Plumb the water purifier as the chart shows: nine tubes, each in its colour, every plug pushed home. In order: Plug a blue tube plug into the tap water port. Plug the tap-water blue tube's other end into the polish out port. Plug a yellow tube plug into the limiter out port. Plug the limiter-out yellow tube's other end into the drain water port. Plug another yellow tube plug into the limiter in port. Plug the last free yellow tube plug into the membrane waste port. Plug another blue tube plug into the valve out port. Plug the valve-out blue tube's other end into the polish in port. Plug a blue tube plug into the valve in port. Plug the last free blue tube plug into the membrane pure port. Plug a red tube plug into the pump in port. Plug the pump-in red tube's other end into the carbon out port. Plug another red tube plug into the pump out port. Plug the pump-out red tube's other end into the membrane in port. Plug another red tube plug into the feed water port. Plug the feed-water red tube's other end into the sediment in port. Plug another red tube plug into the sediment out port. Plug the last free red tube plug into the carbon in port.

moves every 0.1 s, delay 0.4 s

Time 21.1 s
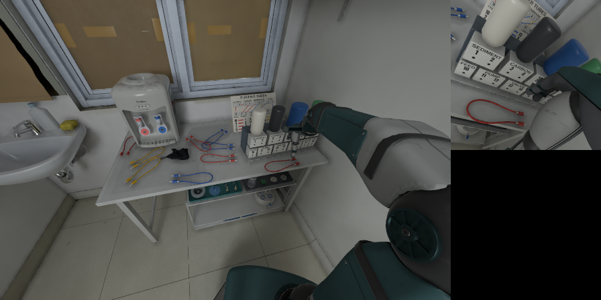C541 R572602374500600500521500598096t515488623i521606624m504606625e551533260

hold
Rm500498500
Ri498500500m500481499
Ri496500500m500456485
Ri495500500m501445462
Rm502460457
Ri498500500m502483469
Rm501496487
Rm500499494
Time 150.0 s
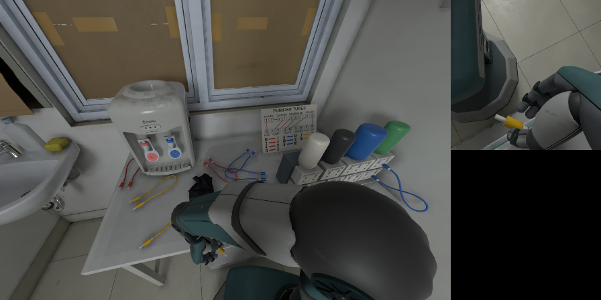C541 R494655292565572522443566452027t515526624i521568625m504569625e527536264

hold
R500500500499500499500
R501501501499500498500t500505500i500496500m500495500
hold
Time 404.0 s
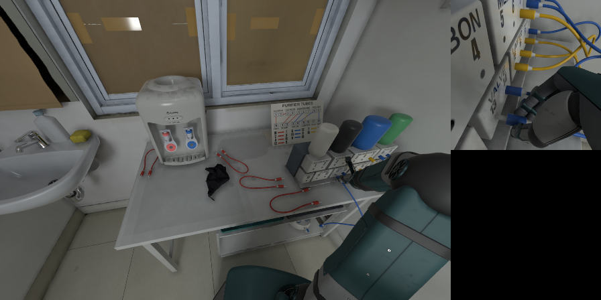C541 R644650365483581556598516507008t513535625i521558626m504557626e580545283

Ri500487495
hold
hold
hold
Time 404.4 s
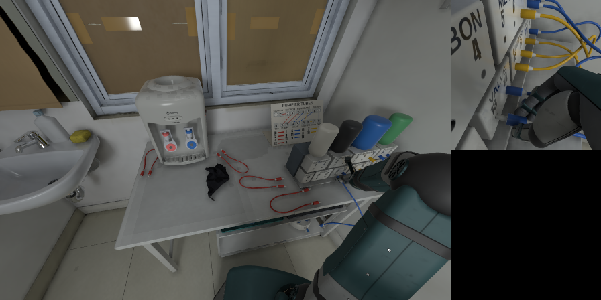C541 R644650365483581556598516507007t512535624i520558626m503556626e580545283

hold
hold
hold
hold
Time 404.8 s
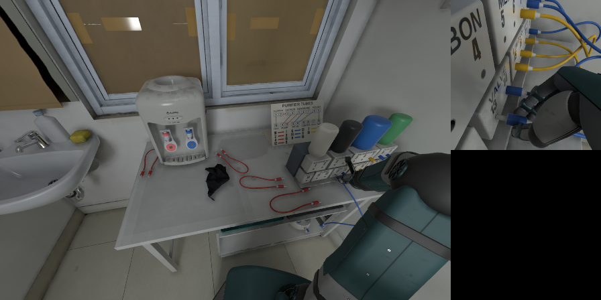C541 R644650365483581556598516507007t512535624i521557626m503556626e580545283

hold
hold
hold
hold
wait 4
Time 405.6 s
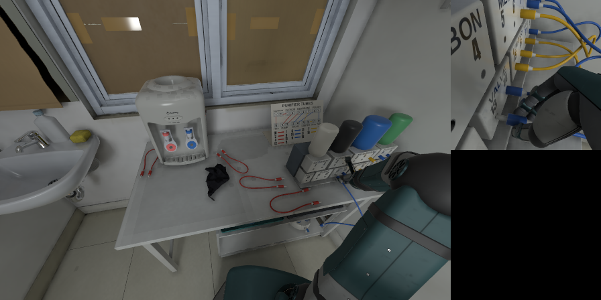C541 R644650365483581556598516507007t512535624i522557626m503556626e580545283

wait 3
R500499499
R501499496500501500500
R500500496
Rt503513496i499490497m501494498
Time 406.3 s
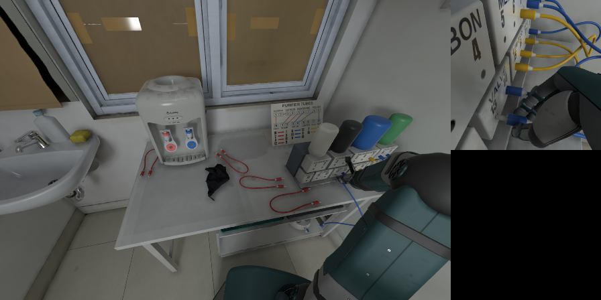C541 R644650365483581556598516507007t512535624i522557626m503556626e580545283

hold
hold
R501500500497500503500
R502500500494501506500
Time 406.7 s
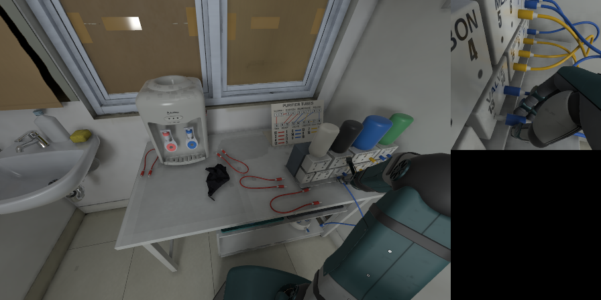C541 R645649364483581556599516506007t513535625i522557626m503556626e580545282

R503501501493501508500
R503501501492501508500
R503501501492501508500
R502500501493501507500
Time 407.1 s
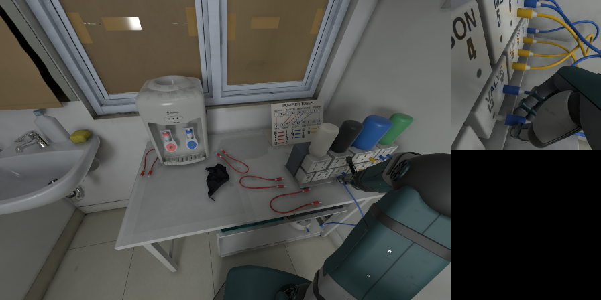C541 R645649364482582555598518505007t513534625i522557626m504556626e580545283

R501500502496501505500
R500500503
R500500504500499500500
R499500504
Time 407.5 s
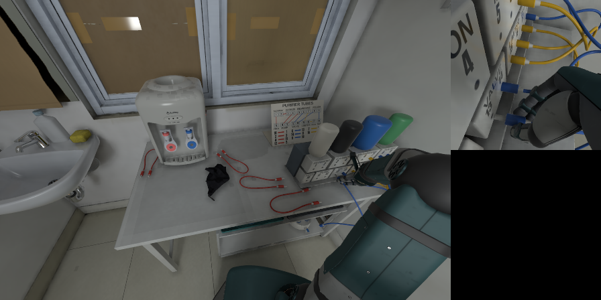C541 R645650364473585546595530501007t513534625i522557626m504556626e582547284

R499500503
hold
hold
hold
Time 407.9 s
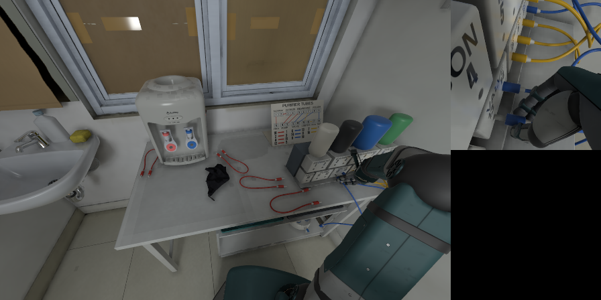C541 R645650365470585543594534500007t513534625i522557626m504556626e583548286

hold
Rt503511497i499492497m500495497
R500499500501502501500t502510498m500495498
R499499500502505502500t502509498i499493498
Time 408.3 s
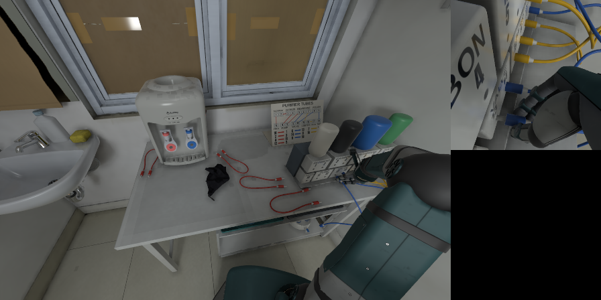C541 R645650366470585543594534500007t513534625i522557626m504556626e583548286

R498499500502506502500t502509498i499494498m501496498
R499499500502505502500i499493498
Rt503510498
R500499501501501500500t503510497m500495498
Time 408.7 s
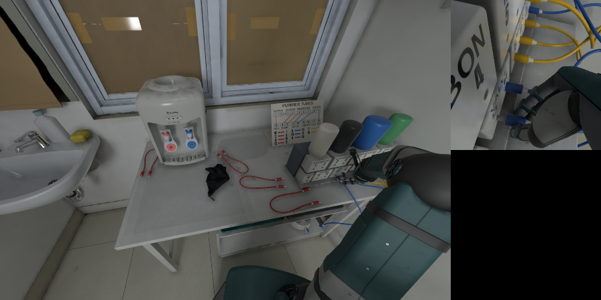C541 R645650366470585544594534499008t513534625i522557626m503555626e583548286

hold
hold
R499499502t503512497i499491497m501495498
R498499503t504520494i499486495m501492497
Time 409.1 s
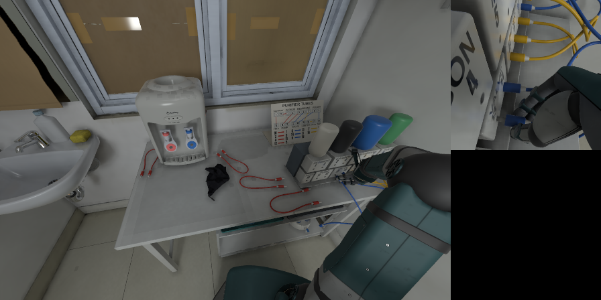C541 R645650366471583548593537494008t513533625i521557626m504556626e582548286

R497498505500499500500t505528489i498481492m501489495
R497498507t505529488i498479491m501489494
R497499509500498500500m501489494
R497499509i500478490
